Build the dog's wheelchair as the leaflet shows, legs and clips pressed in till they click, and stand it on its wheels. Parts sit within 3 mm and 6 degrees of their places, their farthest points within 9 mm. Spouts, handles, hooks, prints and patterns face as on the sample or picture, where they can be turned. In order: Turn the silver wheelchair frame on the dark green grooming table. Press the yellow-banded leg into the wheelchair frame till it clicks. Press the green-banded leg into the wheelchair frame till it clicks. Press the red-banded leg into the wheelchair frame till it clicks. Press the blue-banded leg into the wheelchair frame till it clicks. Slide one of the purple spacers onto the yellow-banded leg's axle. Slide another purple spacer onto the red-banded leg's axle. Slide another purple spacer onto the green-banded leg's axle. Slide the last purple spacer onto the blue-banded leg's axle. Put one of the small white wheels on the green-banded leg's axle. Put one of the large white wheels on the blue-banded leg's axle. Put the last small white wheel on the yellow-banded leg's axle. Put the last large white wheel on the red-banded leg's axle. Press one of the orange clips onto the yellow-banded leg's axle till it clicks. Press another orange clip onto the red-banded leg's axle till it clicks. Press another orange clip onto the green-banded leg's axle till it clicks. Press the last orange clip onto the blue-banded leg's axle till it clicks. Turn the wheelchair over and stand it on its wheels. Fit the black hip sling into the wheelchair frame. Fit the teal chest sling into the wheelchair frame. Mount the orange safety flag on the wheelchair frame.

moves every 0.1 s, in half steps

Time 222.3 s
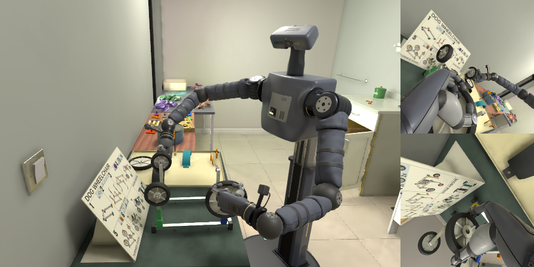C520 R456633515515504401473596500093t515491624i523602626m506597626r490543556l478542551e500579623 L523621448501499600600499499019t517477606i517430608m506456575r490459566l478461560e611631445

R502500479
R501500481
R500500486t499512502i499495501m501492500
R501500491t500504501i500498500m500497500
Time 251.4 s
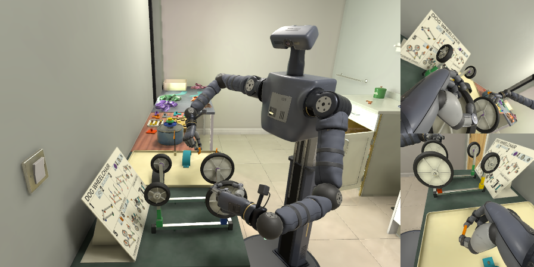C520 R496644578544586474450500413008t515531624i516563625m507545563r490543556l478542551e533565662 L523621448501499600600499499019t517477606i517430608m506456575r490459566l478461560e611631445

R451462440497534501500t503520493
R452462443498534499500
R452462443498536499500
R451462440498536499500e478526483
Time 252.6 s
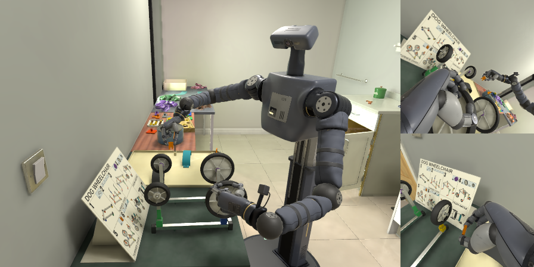C520 R463619537513584448403500476008t515531624i516563625m507545563r490543556l478542551e514587642 L523621448501499600600499499019t517477606i517430608m506456575r490459566l478461560e611631445

R458470445500532500500
R467480449500526500500
R482496459500516500500
R495510472
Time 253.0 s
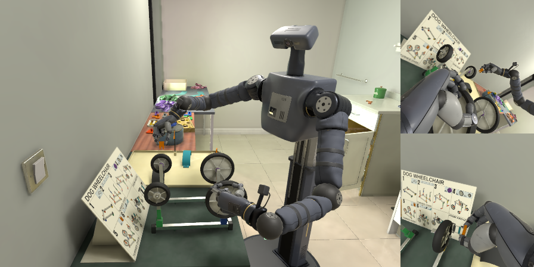C520 R455615526503584446400500495008t516531624i516563625m507545563r490543556l478542551e507593627 L523621448501499600600498499019t517477606i517430608m506456575r490459566l478461560e611631445

R502510487
R501504498
hold
hold
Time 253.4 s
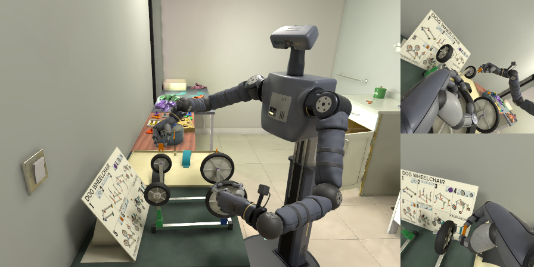C520 R455616524502584446400500495008t516531624i516563625m507545563r490543556l478542551e506594626 L523621448501499600600499499019t517477606i517430608m506456575r490459566l478461560e611631445

R502504497497500501500t504519494
R502510494496500499500
R502516489494502498500
R504520483491502499500
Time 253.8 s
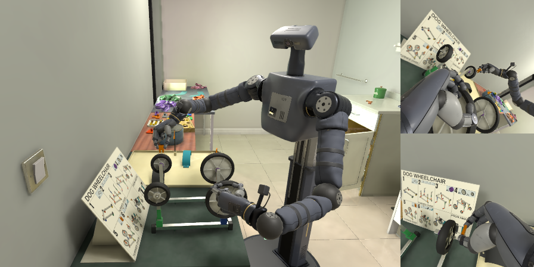C520 R455618523502583444400500496008t518531624i516563625m507545563r490543556l478542551e507596626 L523621448501499600600499499019t517477606i517430608m506456575r490459566l478461560e611631445

R505526479491502499500
R505526479491502499500
R504520481494500498500t500520493
R504512481496496499500
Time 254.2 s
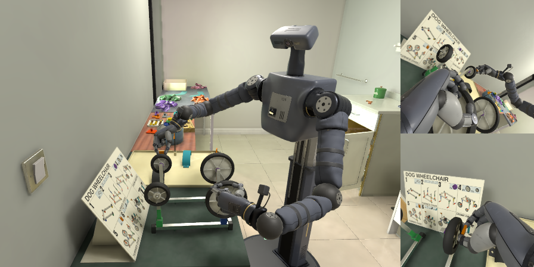C520 R456623518503579439400501497008t518531624i516563625m507545563r490543556l478542551e508600623 L523621448501499600600499499019t517477606i517430608m506456575r490459566l478461560e611631445

R501506484498494499500
R501502488
R501502491500502500500
R502504497500508500500
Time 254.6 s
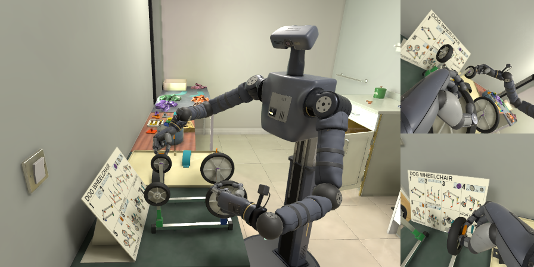C520 R457625515505578438400502495008t515531624i516563625m507545563r490543556l478542551e508601621 L523621448501499600600499499019t517477606i517430608m506456575r490459566l478461560e611631445

R504506498500514500500
R503506499500514500500e500506493
R501504498502502501500
R497504498504488501500t504519494
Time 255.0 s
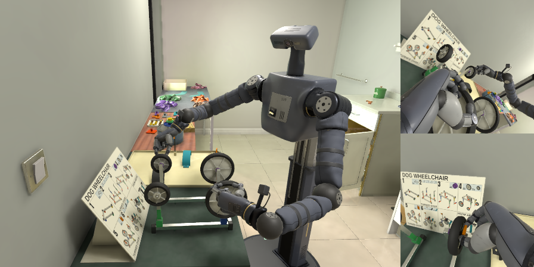C520 R457625515500579438400501502008t515531624i516563625m507545563r490543556l478542551e508602620 L523621448501499600600499499019t517477606i517430608m506456575r490459566l478461560e611631445

R494504498504482501500
R494504498503482499500
R497502498504482501500
R498502499504484501500
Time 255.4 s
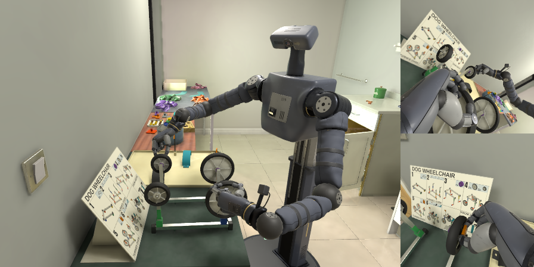C520 R456626515508581442401501488008t516531624i516563625m507545563r490543556l478542551e507600621 L523621448501499600600499499019t517477606i517430608m506456575r490459566l478461560e611631445

R501502498504498501500
R501502498506512502500
R501502498504512501500
hold
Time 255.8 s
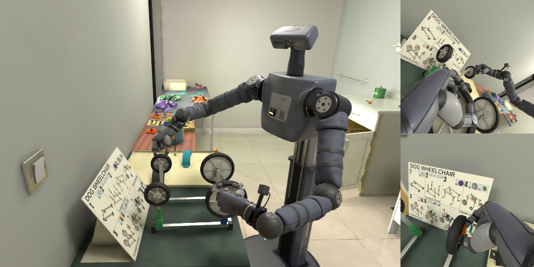C520 R456627515506583444400501491008t516531624i516563625m507545563r490543556l478542551e506600619 L523621448501499600600499499019t517477606i517430608m506456575r490459566l478461560e611631445

hold
hold
R502504501499502502500t503528489i504472488
R504510501498502503500t504533486i506468485
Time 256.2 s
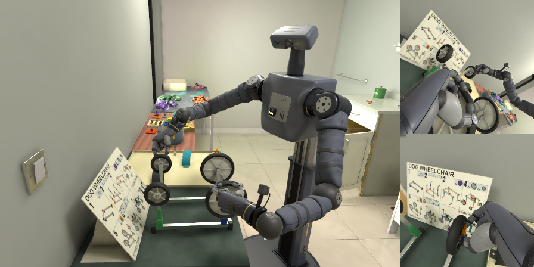C520 R456627515505583444400501492008t516531624i516563625m507545563r490543556l478542551e506601619 L523621448501499600600499499019t517477606i517430608m506456575r490459566l478461560e611631445

R503512499t504534485i505467484
R502516501500502500500
R502520501
R502520501
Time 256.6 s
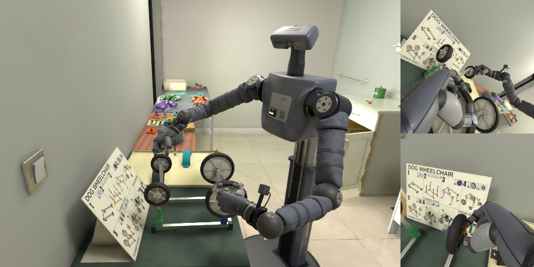C520 R456628515503582443400499493007t518532624i516563625m507545563r490543556l478542551e507602620 L523621448501499600600499499019t517477606i517430608m506456575r490459566l478461560e611631445

R500520500
R501520498
hold
hold
R500506500
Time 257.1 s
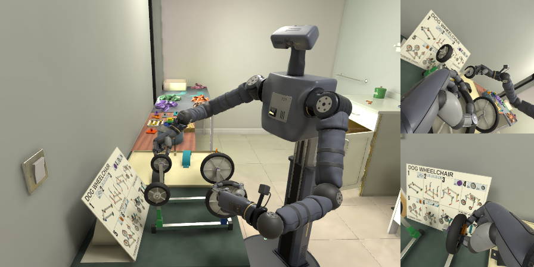C520 R456628515503582443400499493007t518532624i516563625m507545563r490543556l478542551e507602620 L523621448501499600600499499019t517477606i517430608m506456575r490459566l478461560e611631445

R500492500
R500492500t501533485
hold
hold
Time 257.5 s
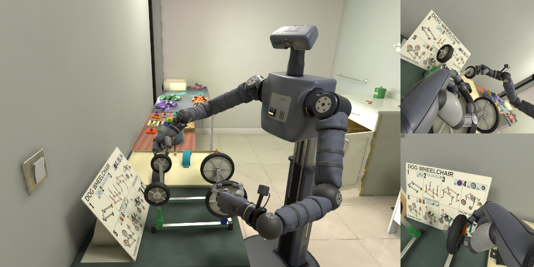C520 R456628515504582444400500493007t516531624i516563625m507545563r490543556l478542551e507601619 L523621448501499600600498499019t517477606i517430608m506456575r490459566l478461560e611631445

hold
hold
R500496500 L504490491491498499500
Rt502526490i504474489 L510478482482494498500
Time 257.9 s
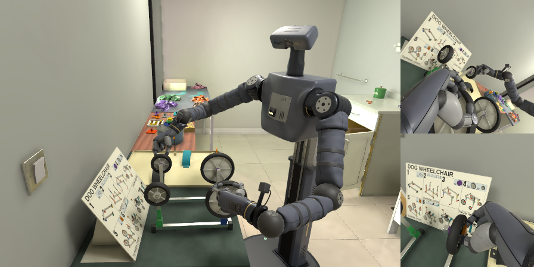C520 R456628515504582444400500493007t516531624i516563625m507545563r490543556l478542551e507601619 L523619446500504600600498500019t517477606i517430608m506456575r490459566l478461560e611631444

Rt501509497i501491497 L514468473475492495500
Rt500499500i499501500 L516464470470490494500
Rt500498500i499502500 L515460467467488495500
R501496503t500497500i500503500 L515460467467490495500
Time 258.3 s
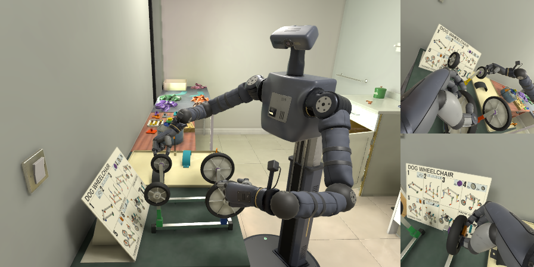C520 R456627515504582443400500493011t516529624i516565626m507545563r490543556l478542551e507601619 L526612439493527596599494509019t517477606i517430608m506456575r490459566l478461560e617626437

R500494510t500497500i500504500 L517460468467490495500
R499492519t500495500i500504500m500499505r500498504l500498504 L517462468467490495500
R499488533t500497500i500502500m500499506l500499503e505480532 L514462469467490495500
R497484544m500500506r500498507l501498506 L514460469466490496500
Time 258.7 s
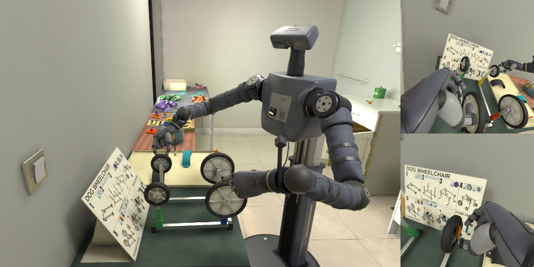C520 R456625520504582443400500493017t515525624i516569626m507544568r490541559l478540554e507599623 L530605432487551585598494518019t517477606i517430608m506456575r490459566l478461560e622618428

R496484538m500500506r500500504l500500503 L515460471467490495500
R498490525i499500500m500500505r500500504l500500503 L515462471467488495500
R499494512m500499504l500500502 L514464469467488495500
Rr500500502 L515464467467490495500
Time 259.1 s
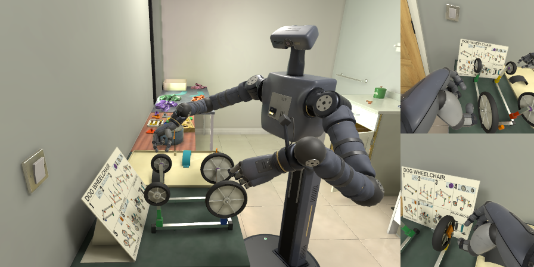C520 R455623525504582443400500493017t515524624i515569626m507543574r490541564l478540558e509596628 L533597424483571568596496528019t517477606i517430608m506456575r490459566l478461560e625609421

Rr500500502 L514462469467490495500
Rl501500501 L512464472467490495500
Rr500499501 L511468476473492496500
Rl500499501 L510476482481494496500
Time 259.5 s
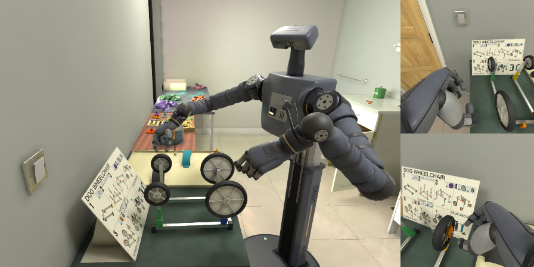C520 R455623525504582443400500493017t515524624i515569626m507543574r490541566l479540559e509596628 L536590417482585550594500535019t517477606i517430608m506456575r490459566l478461560e628600416

Rl500499501 L504488491489496498500
hold
hold
hold
B500500497
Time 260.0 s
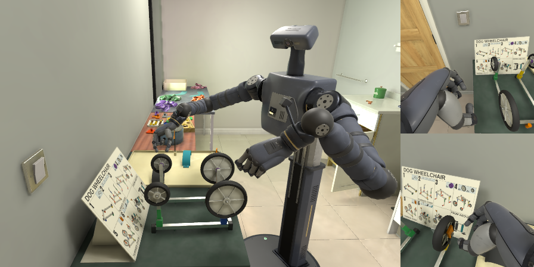C520 R455623525504582443400500493017t515524624i515569626m507543574r490540566l479539560e509596628 L536589417482586547593500536019t517477606i517430608m506456575r490459566l478461560e628599415

B499500490
B498500479
R499500504 B497500467
B495500457
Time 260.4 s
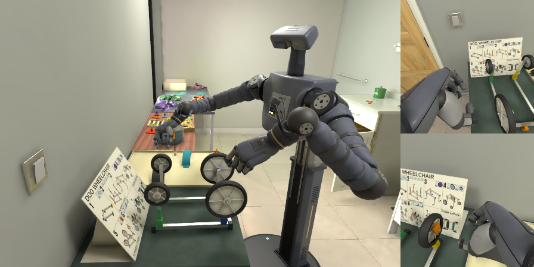C520 R455623537500582443400500501017t515524624i515569626m507543574r490540566l479539560e514596635 L527589423485586548596500529019t517477606i517430608m506456575r490459566l478461560e621599415

B494500448
R501500503 L499498504 B494500441
B494500434
B493500429
